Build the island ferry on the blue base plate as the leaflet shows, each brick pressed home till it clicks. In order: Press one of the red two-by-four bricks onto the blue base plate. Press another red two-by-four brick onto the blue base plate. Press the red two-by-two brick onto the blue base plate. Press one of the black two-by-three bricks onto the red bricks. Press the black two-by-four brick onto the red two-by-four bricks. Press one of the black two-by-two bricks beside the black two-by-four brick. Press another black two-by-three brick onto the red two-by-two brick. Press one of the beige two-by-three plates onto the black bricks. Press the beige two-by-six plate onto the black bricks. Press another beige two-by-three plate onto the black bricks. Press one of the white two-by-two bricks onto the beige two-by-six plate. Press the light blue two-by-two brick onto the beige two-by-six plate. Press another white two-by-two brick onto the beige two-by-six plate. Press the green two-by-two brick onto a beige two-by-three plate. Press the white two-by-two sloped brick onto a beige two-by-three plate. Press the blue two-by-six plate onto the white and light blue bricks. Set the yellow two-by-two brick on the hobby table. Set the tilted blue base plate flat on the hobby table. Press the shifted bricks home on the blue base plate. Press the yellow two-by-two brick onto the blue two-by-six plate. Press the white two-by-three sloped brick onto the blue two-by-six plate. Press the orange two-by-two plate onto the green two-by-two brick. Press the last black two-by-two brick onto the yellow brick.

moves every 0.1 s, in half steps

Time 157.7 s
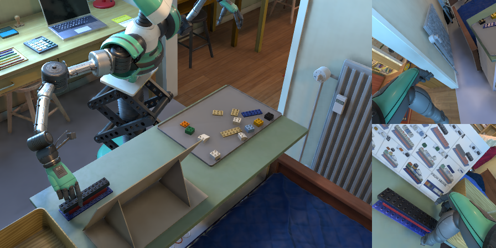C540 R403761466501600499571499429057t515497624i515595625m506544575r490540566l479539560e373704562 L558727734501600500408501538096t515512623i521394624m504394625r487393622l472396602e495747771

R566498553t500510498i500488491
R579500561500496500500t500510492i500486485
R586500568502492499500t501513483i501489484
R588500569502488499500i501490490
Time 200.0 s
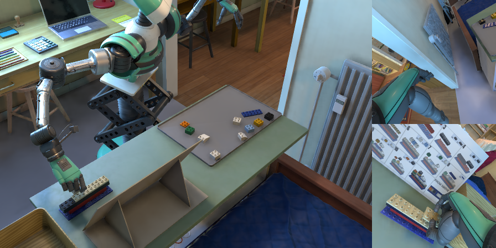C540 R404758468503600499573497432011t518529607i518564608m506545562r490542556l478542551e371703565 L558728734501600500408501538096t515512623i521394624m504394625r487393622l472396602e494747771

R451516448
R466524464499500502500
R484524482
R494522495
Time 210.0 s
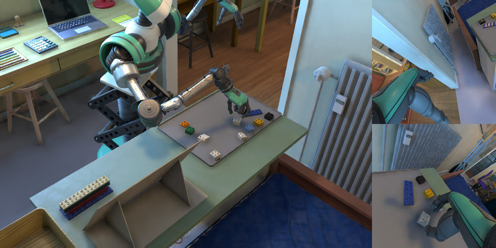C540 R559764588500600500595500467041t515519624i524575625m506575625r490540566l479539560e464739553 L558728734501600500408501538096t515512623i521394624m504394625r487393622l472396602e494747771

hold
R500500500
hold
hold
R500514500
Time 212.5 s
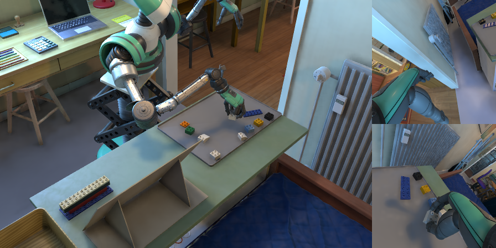C540 R551762582500600500594500467025t515525624i524566625m507566625r491540560l480539554e457738549 L558728734501600500408501538096t515512623i521394624m504394625r487393622l472396602e494747771

R412482433500506500500r500501497l500501498e402472455
R410490431501508502500e396468461
R410494431502510501500e389458467
R410494431501510502500r499501499l500501499e384444475
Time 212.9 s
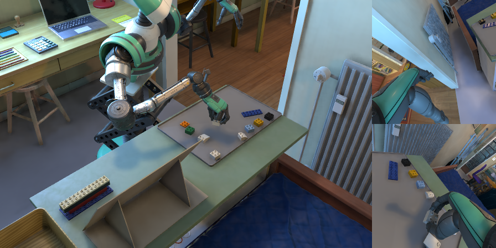C540 R532759567501600500592499461025t515525624i524566625m507566625r491541558l479540552e434731540 L558728734501600500408501538096t515512623i521394624m504394625r487393622l472396602e494747771

R410494431500510500500
R410492431500512500500
R411494433501512502500r500501499l500501499
R410494431501510502500
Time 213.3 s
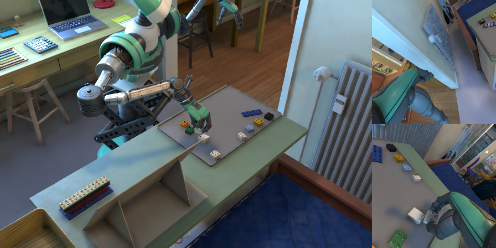C540 R513758553501600500589499454025t515525624i524566625m507566625r490542557l479541551e409712539 L558728734501600500408501538096t515512623i521394624m504394625r487393622l472396602e494747771

R410494431500510500500e400378549
R410492431500510500500
R409490429500510500500
R409492429501510502500
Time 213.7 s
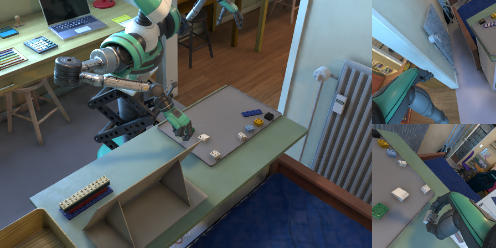C540 R494757538501600500585499448025t515525624i524566625m507566625r490542556l478541551e389688552 L558728734501600500407501538096t515512623i521394624m504394625r487393622l472396602e494747771

R412492431500512500500
R412494431500512500500
R410494431500510500500
R411494433501510502500e463490549
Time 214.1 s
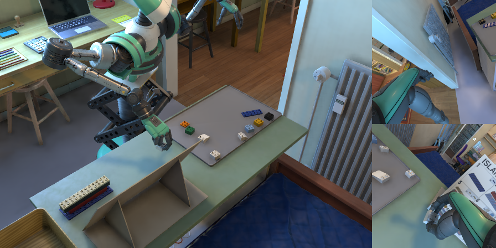C540 R474755523501600500581499441025t515525624i524566625m507566625r490542556l478541551e379678565 L558728734501600500408501538096t515512623i521394624m504394625r487393622l472396602e494747771

R411492433501510502500
R412494431500510500500
R412494431498510501500
R411494433499510502500
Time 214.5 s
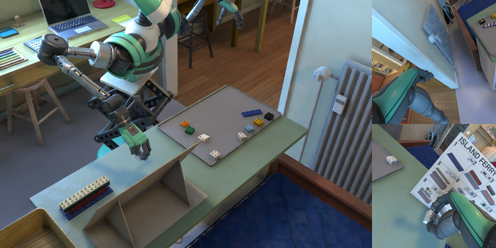C540 R455754509502600500576499435025t515525624i524566625m507566625r490542556l478541551e372680573 L558728734501600500408501538096t515512623i521394624m504394625r487393622l472396602e494747771

R411492433499510502500
R411494433500508500500
R410496431500508500500t504533487i498483494r500501499
R412496433
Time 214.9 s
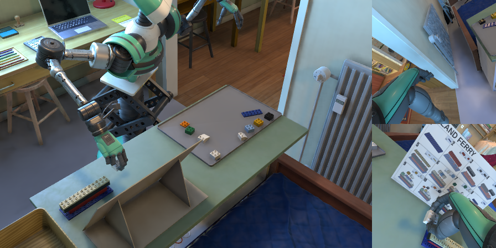C540 R435753494502600500571499430025t515525624i524566625m507566625r490542556l478541551e368687576 L558728734501600500408501538096t515512623i521394624m504394625r487393622l472396602e494747771

R418500437
R426504443499502502500
R442514455
R459524469
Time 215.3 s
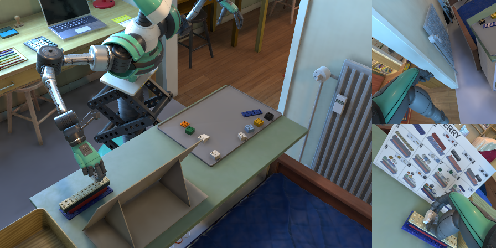C540 R420754482501600500570499429025t515526624i524566625m507566625r490543556l478542551e367694573 L558728734501600500408501538096t515512623i521394624m504394625r487393622l472396602e494747771

R478526484
R492522494500500500500
R500512500
R502504501
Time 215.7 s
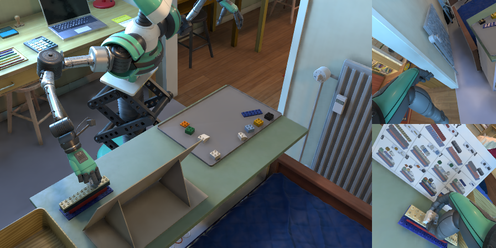C540 R417759480501600500570499429025t515526624i524566625m507566625r490543556l478542551e367696572 L558728734501600500408501538096t515512623i521394624m504394625r487393622l472396602e494747771

hold
hold
R498506501
R496512501
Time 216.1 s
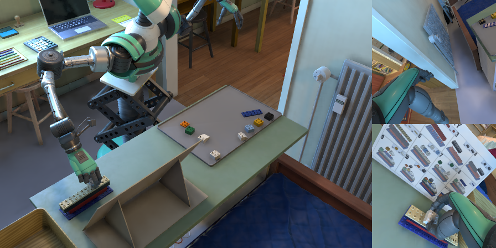C540 R417760480501600500570499429025t515526624i524566625m507566625r490543556l478542551e367696572 L558728734501600500408501538096t515512623i521394624m504394625r487393622l472396602e494747771

R498512501
R498508501
R500506500
R500506500
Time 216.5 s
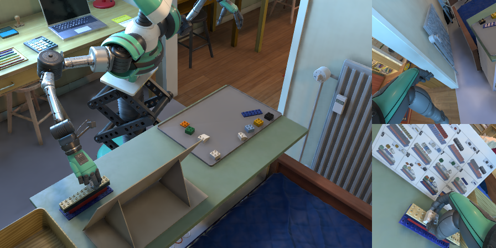C540 R417761480501600500570499429025t515526624i524566625m507566625r490543556l478542551e367697572 L558728734501600500408501538096t515512623i521394624m504394625r487393622l472396602e494747771

hold
hold
R498502501
R498500501
hold
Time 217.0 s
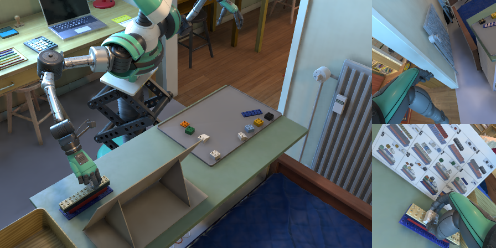C540 R416761480501600500570499429025t515526624i524566625m507566625r490543556l478542551e367697572 L558728734501600500408501538096t515512623i521394624m504394625r487393622l472396602e494747771

hold
R498502501
R500504500
R500504500
Rt505533487
hold
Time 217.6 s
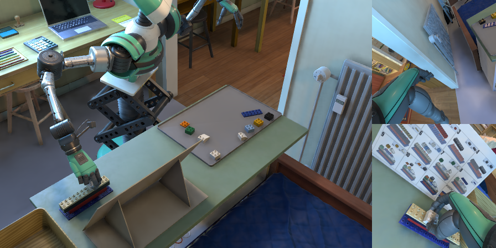C540 R416761480501600500570499429025t515526624i524566625m507566625r490543556l478542551e367697572 L558728734501600500408501538096t515512623i521394624m504394625r487393622l472396602e494747771

hold
R501506502t506540482i497479492m498480491
R501510502t506541481i497478492m498479491
R499512502t506542480m498479490
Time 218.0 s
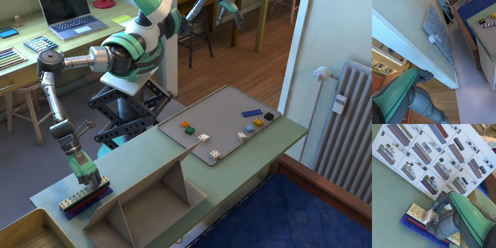C540 R416762480501600499570499429025t516526624i524566625m506566625r490543556l478542551e367697572 L558728734501600500408501538096t515512623i521394624m504394625r487393622l472396602e494747771

R499514502500500500500
R499518502
R499520502
R499520502
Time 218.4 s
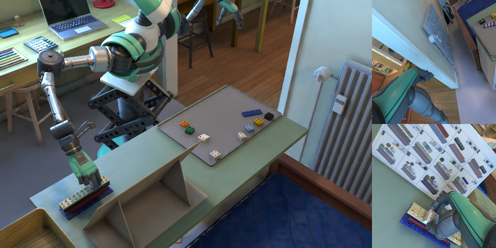C540 R416763480501600499570498429025t515526624i524566625m505566625r490543556l478542551e367697572 L558728734501600500408501538096t515512623i521394624m504394625r487393622l472396602e494747771

R499524502
R499502498500500500500
Rt505541481
hold
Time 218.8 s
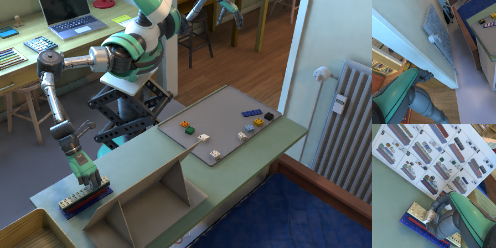C540 R416763480502600499570498429025t516526624i524566625m505566625r490543556l478542551e367697572 L558728734501600500408501538096t515512623i521394624m504394625r487393622l472396602e494747771

hold
hold
hold
R500500500502500501500t503538484i497480493m501481492
Rt501518495i498491498m501491497
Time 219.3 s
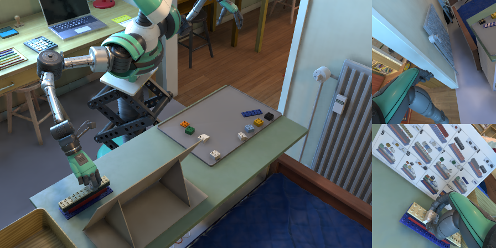C540 R416763480501600499570499429025t516526624i524566625m506566625r490543556l478542551e367697572 L558728734501600500408501538096t515512623i521394624m504394625r487393622l472396602e494747771

R500498500t500499500i500501500m499500500
Rm499501500
Rt500499500i500502500m499502500
R501496502t500499500i500502500m500502500
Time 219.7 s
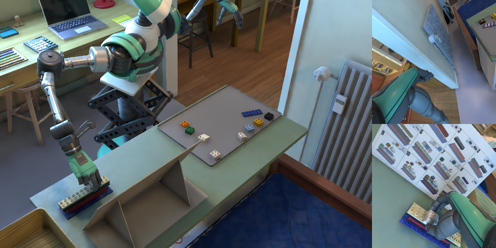C540 R416762480501600500570499429030t516523624i524568626m505568625r490543556l478542551e367697572 L558728734501600500408501538096t515512623i521394624m504394625r487393622l472396602e494747771

R502482501t500497500i500504500m499504500
R510468505t500493500i500507500m500508500r500498504l500500503
R534468521t499495500i500505500m501506500r500499503l500499503
R562478538500498500500t499498500r500498507l501498506
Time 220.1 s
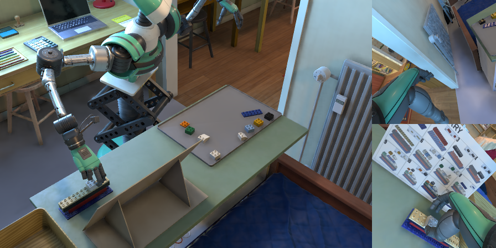C540 R421757484501600499570499429042t516517624i524575626m505575625r490542559l478541553e367694573 L558728734501600500408501538096t515512623i521394624m504394625r487393622l472396602e494747771

R580488549500494500500r500499504l500499503
R590496554500488500500m501500500
R595502557500482500500t500501500r500500502l500500502
R595504557501478498500
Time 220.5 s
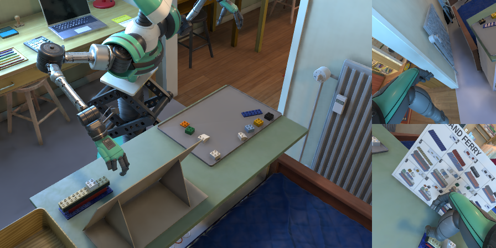C540 R441756495500600499577499436041t515518624i524575626m506575625r490540563l478540557e369689573 L558728734501600500408501538096t515512623i521394624m504394625r487393622l472396602e494747771

R593506557501474498500r500500502
R593504557500472500500r500500502l500500502
R595506557500472500500
R595506557502474499500r500500502
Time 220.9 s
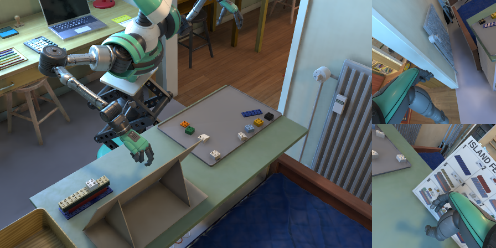C540 R461757507501600500588499453041t515519624i524575626m506575625r490540565l478540559e373689567 L558728734501600500408501538096t515512623i521394624m504394625r487393622l472396602e494747771

R593506557502474499500l501499501
R593506557500472500500
R594504555500472500500
R595504557500472500500
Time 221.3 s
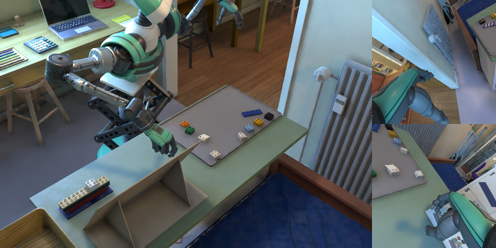C540 R482758520500600500596500472041t515519624i524575626m506575625r491540566l479539560e381692557 L558728734501600500408501538096t515512623i521394624m504394625r487393622l472396602e494747771

R593506557499472498500
R593506557501472498500
R592504555502472499500
R592506555500472500500
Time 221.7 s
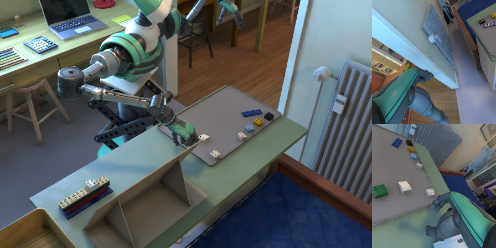C540 R502760532500600501600500493041t515519624i524575626m506575625r491540566l479539560e393700546 L558728734501600500408501538096t515512623i521394624m504394625r487393622l472396602e494747771

R595506557499474498500
R595506557499474498500
R593504557500472500500
R593504557500472500500
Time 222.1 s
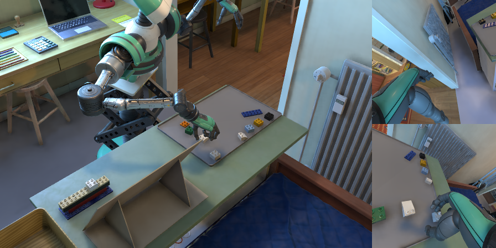C540 R522761544500600500599500514041t515519624i524575626m506575625r491540566l479539560e412714538 L558728734501600500408501538096t515512623i521394624m504394625r487393622l472396602e494747771

R593504557499472498500
R595504557499472498500e604544499
R593506557500474500500
R593506557500476500500
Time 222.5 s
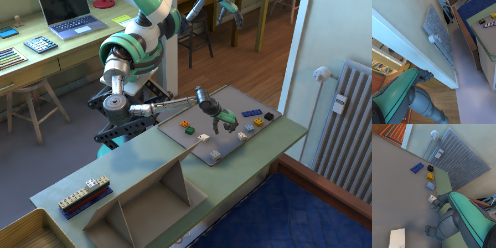C540 R542762556499600501594500534041t515519624i524575626m506575625r491540566l479539560e435724538 L558728734501600500408501538096t515512623i521394624m504394625r487393622l472396602e494747771

R593506557499480498500
R593504557499486498500
R585504553499492498500
R578504549
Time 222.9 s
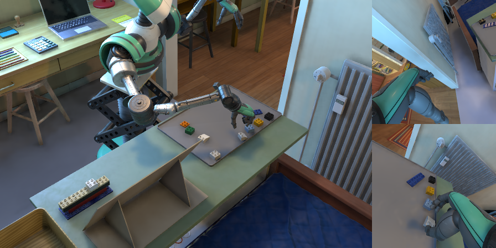C540 R562763568499600501591500542041t515519624i524575626m506575625r491540566l479539560e457729545 L558728734501600500408501538096t515512623i521394624m504394625r487393622l472396602e494747771

R564502539
R551502530
R536500520e533492519
R523502514
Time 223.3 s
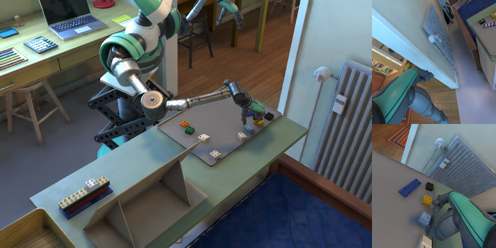C540 R572764574500600500591500542041t515519624i524575626m506575625r491540566l479539560e468728551 L558728734501600500408501538096t515512623i521394624m504394625r487393622l472396602e494747771

R512500507
hold
hold
hold
R496512501
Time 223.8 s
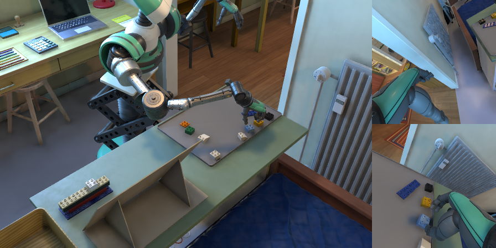C540 R573764575500600500591500542041t515519624i524575626m506575625r491540566l479539560e470728552 L558728734501600500408501538096t515512623i521394624m504394625r487393622l472396602e494747771

R496526501
R496536499498498501500
R496536499
R496530501
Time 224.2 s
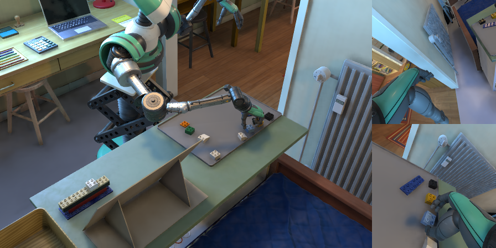C540 R572772575500600500590500543041t515519624i524575626m506575625r491540566l479539560e469731552 L558728734501600500408501538096t515512623i521394624m504394625r487393622l472396602e494747771

R498518501t500503500i499496500m500497500
R500508500t500505500i499494500m500495500
R501504502t500505500i500494500m500495500
Rt500505500i500494500m500495500
